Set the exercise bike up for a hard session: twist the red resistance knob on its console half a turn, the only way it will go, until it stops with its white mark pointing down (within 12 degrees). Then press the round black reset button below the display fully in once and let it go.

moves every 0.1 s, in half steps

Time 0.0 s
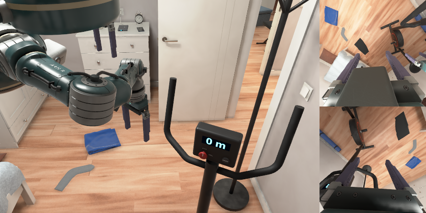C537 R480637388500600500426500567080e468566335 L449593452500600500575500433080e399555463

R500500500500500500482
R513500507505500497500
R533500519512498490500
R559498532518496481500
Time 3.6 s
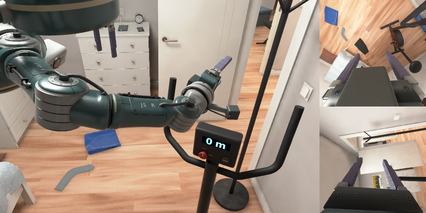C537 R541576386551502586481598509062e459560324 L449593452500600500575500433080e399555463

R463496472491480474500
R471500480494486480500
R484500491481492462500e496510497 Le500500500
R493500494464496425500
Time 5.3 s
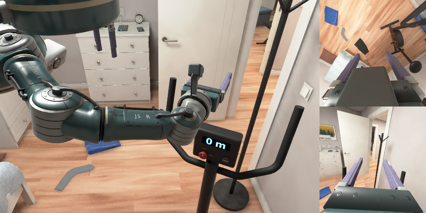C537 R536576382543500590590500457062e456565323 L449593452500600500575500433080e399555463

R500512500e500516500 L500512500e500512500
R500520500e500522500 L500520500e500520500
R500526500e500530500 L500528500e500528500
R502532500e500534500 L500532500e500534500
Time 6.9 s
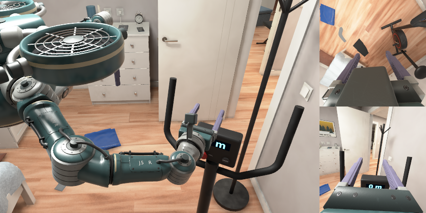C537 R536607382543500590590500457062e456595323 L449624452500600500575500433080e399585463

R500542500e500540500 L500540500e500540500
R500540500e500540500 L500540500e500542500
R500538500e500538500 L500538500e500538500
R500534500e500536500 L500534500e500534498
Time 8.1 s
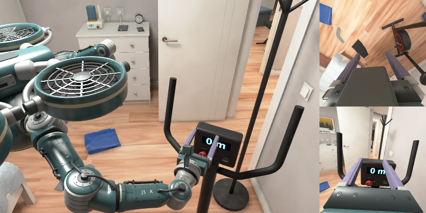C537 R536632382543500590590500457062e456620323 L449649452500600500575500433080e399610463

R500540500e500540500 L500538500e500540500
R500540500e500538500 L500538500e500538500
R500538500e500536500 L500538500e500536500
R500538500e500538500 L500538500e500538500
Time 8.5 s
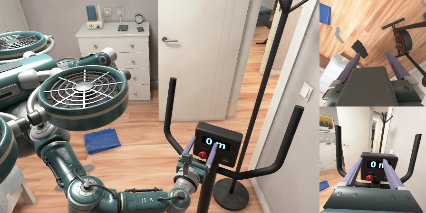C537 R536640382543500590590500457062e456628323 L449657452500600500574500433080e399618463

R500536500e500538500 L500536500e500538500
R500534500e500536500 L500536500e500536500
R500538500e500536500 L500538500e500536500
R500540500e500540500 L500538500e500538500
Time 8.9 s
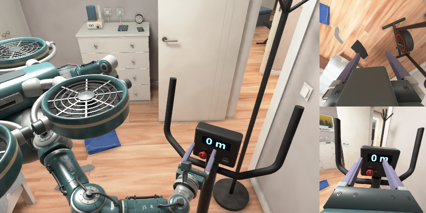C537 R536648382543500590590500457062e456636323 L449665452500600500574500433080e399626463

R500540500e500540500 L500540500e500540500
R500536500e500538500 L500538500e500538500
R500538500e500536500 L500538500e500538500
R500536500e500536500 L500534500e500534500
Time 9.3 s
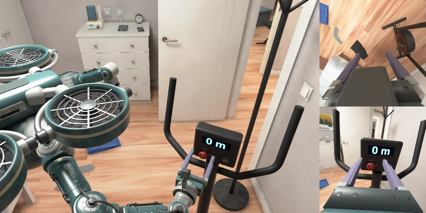C537 R536656382543500590590500457062e456644323 L449673452500600500575500433080e399634463

R500538500e500536500 L500536500e500536500
R500536500e500538500 L500538500e500538500
R500534500e500536500 L500536500e500536500
R500528500e498532498 L500528500e500528498
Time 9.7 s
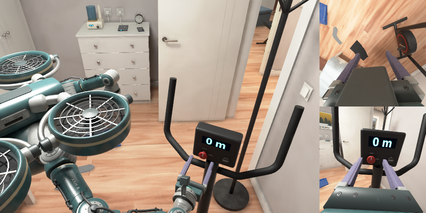C537 R536663382543500590590500457062e456651323 L449680452500600500575500433080e399641463

R500520500e498530498 L500520500e501522496
R500512500e498520500 L500510500e501514496
L500504500
hold
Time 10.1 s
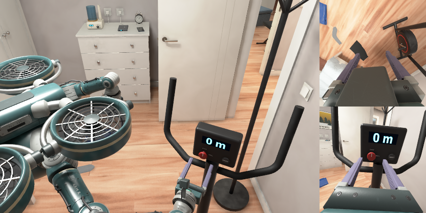C537 R536666382543500590590500457062e456655323 L449682452500600500574500433080e399644463

hold
hold
R505498517500500500482
R507494534500498498500
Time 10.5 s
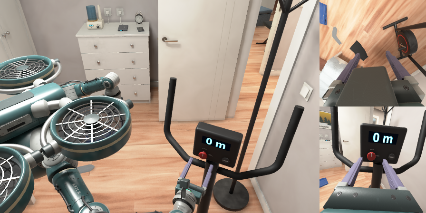C537 R537666383543500590590500457062e456655323 L449683452500600500575500433080e399644463

R510496541
R513500535
R511500525
R507500516
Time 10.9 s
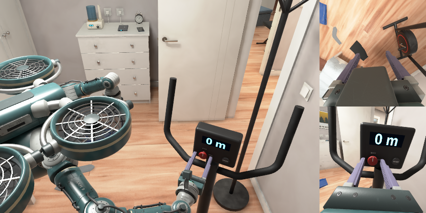C537 R539665390542499591591500458044e460654326 L449683452500600500575500433080e399644463

R503502507
hold
hold
R500500500500500500460
R500500500500500500460
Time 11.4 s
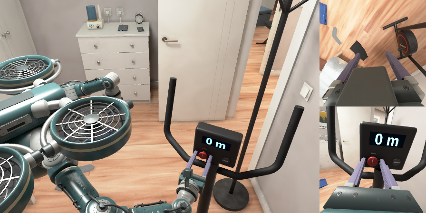C537 R539665391542499591591500458044e460654326 L449683452500600500575500433080e399644463

R500500500500500500460
R500500500500500500460
hold
hold
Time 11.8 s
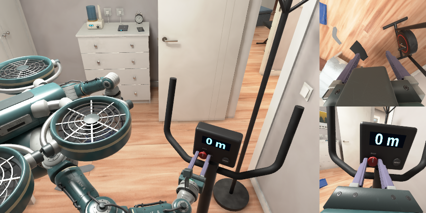C537 R539665391542499591591500458032e461654326 L449683452500600500575500433080e399645463

R500500500501500506500
R500500500512500529500
R500500500527500559500
R500500500538500585500
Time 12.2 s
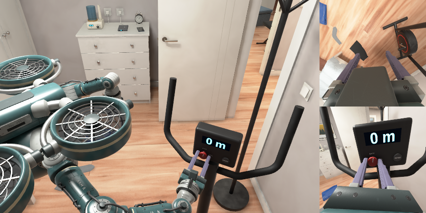C537 R539665391542500591587529460032e461654326 L449683452500600500575500433080e399645463

R500500500545500599500
R500500500548500604500
R500500500548500606500
R500500500550500608500
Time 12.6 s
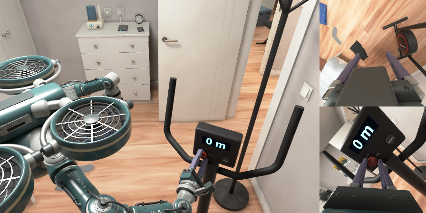C537 R539665391542500591542588480032e461652327 L449683452500600500575500433080e399645463

R500500500550500608500
R500500500548500608500
R500500500548500608500
R500498500548500608500
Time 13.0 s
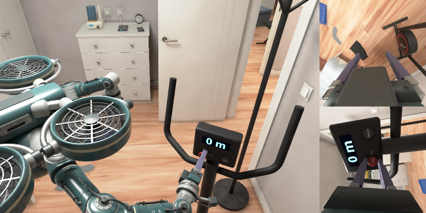C537 R539665391542500591471595514032e461651327 L449683452500600500575500433080e399645463

R500498500548500606500
R500498500550500608500e498500500
R500498500548500606500
R500498500545500599500
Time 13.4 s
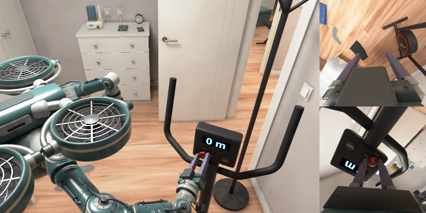C537 R539665391543500590418542539032e461651327 L449683452500600500575500433080e399645463

R500498500541500588500
R500498500533500568500
R500498500523500548500
R500498500513500525500
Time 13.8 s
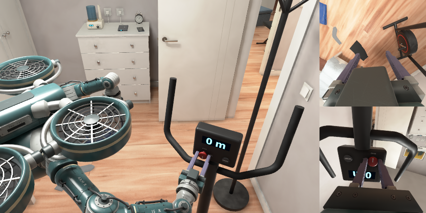C537 R539665391543500590410497543032e461650327 L449683452500600500575500433080e399645463

R500498500506500511500
hold
hold
R500500500502500502511
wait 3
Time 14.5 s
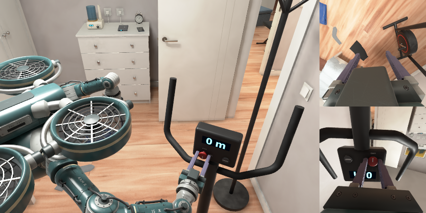C537 R539665391543500590410495542031e461650327 L449683452500600500575500433080e399645463

hold
hold
R499500496
R495500485
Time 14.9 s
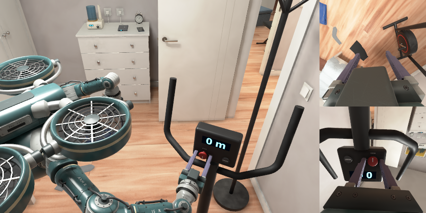C537 R539665391543500591410493542043e461650327 L449683452500600500575500433080e399645463

R491500474
R499502465500508500500
R516502460498514502460
R539500461498520502460
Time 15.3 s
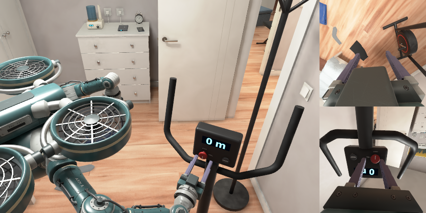C537 R539665384547501588412493547043e459649324 L449683452500600500575500433080e399645463

R558500467496524501460
R570500477496526501500
R572502488496526501462
R558500504498520502500
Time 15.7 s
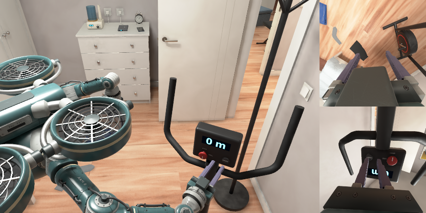C537 R552665379561503579421494561020e462650328 L449683452500600500575500433080e399645463

R542500515500514502500
R525500517
R514500519
R510500520
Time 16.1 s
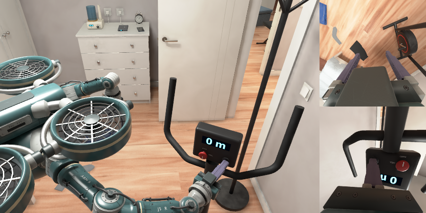C537 R558666383565504575425493566000e465651331 L449683452500600500575500433080e399645463

R509498518
R507498516
hold
hold
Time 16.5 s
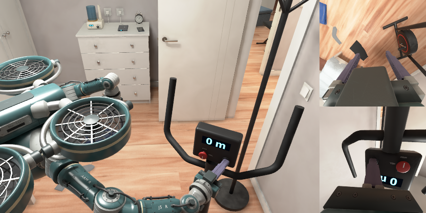C537 R559666383566505575425494566000e466651332 L448683451500600500575500433080e399645463

R495498495500500500540
R481498474500500500540
R464498448500500498540
R454500427500500500540
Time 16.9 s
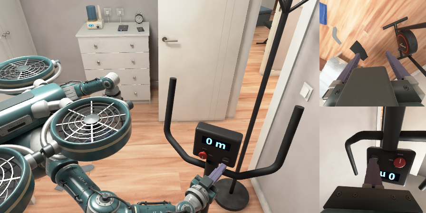C537 R554665376566504575425494566000e462649328 L449683452500600500575500433080e399645463

R450498425500498500540
R455498430500498500540
R464498444500500500540
R475498462500500500540
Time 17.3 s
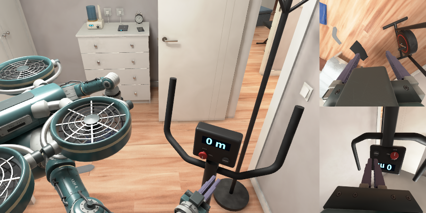C537 R546665363566504575425494566010e454646321 L449683452500600500575500433080e399645463

R486500481500500500540
R495500493500500500540
R500500500500500500540
R500500500500500500540
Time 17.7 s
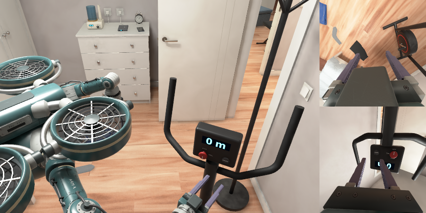C537 R544665362566504575425494566046e452646319 L449683452500600500575500433080e399645463

R500500500500500500538
R500500500
hold
hold
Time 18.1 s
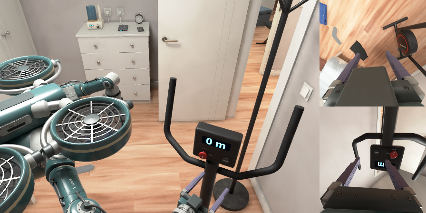C537 R544665362566504575425494566080e452646319 L449683452500600500575500433080e399645463

hold
hold
hold
hold
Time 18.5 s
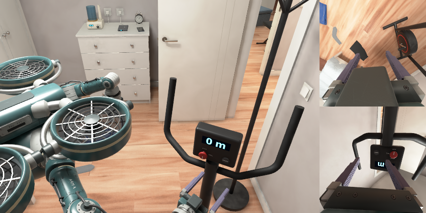C537 R544665362566504575425494566080e452646319 L449683452500600500575500433080e399645463

hold
hold
hold
hold
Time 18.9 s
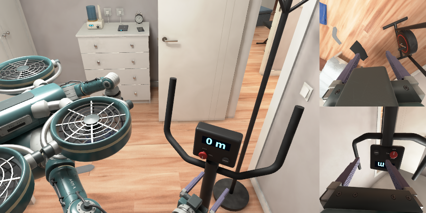C537 R544665362566504575425494566080e452646319 L449683452500600500575500433080e399645463

hold
hold
hold
hold
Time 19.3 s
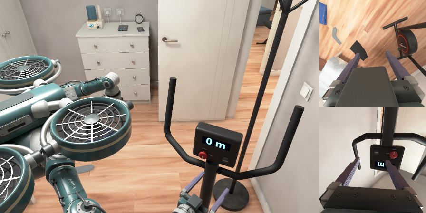C537 R544665362566504575425494566080e452646319 L449683452500600500575500433080e399645463

hold
hold
hold
hold
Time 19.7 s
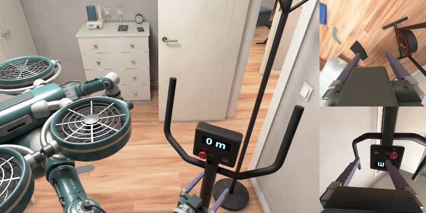C537 R544665362566504575425494566080e452646319 L449683452500600500575500433080e399645463

done
